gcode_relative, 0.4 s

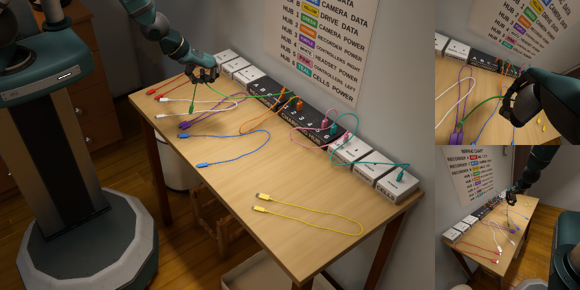R 292 453 170, -4 3 -100, 54 84 0, 0, tips 18 39 106, 19 52 107, 7 45 62. Base. Camera 1191 -76 897, -62 39 -68, 57 82 -5

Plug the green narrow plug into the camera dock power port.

G91 G1 X-0.2 Y-2.5 Z8.4 A0.0 B0.0 C0.0 S0.3
